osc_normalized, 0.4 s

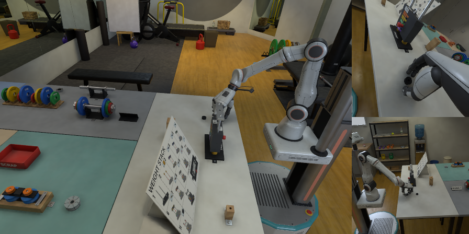R 488 -30 22, 1 2 -100, 70 71 2, 46, tips 21 33 176, 33 100 178, 9 100 178, -14 57 94, -30 55 85. Base. Camera 690 1161 807, 7 -83 -56, -99 -10 3

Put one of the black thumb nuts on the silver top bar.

[0.000, 0.000, 0.000, 0.000, 0.000, 0.000, 0.49, -0.003, 0.033, 0.003, 0.000, -0.033, 0.000, 0.000, -0.032, 0.000, 0.000, 0.000, 0.000, 0.000, 0.000, 0.000, 0.000, 0.000, 0.000]
